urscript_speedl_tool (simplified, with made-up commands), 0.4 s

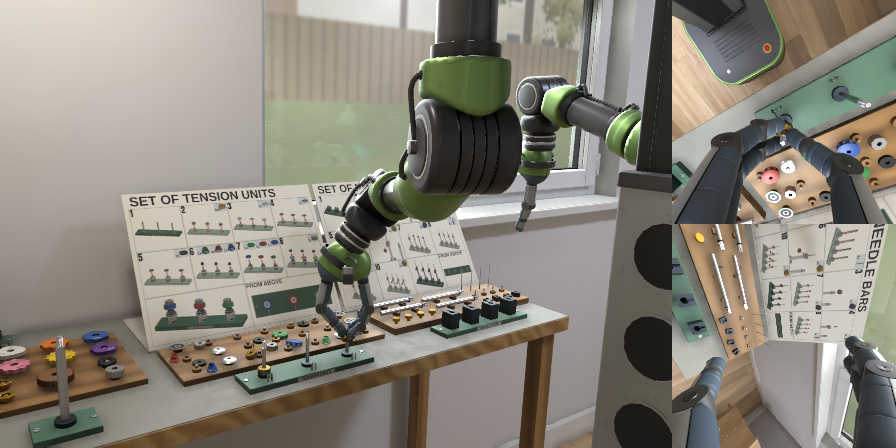R 358 167 1231, -28 72 64, -40 -69 60, 126, tips 0 -75 146, 12 74 147, -12 74 147. L 26 362 955, 6 100 0, -100 6 2, 0, tips 0 10 144, 12 -8 146, -12 -7 146. Base. Camera 423, 0 19 98, 100 -2 0

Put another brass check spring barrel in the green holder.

right: speedl(in_tool([0.000, 0.000, 0.000, 0.00, 0.00, 0.00]), a=5)
right: rq_move(0)
right: set_thumb([0.000, 0.000, 0.000])
right: set_index([0.000, 0.000, 0.000])
right: set_middle([0.000, 0.000, 0.000])
left: speedl(in_tool([0.000, 0.001, 0.025, 0.00, 0.00, 0.00]), a=5)
left: rq_move(255)
left: set_thumb([0.000, 0.000, 0.000])
left: set_index([0.000, 0.000, 0.000])
left: set_middle([0.000, 0.000, 0.000])
set_base([0.000, 0.000, 0.000])
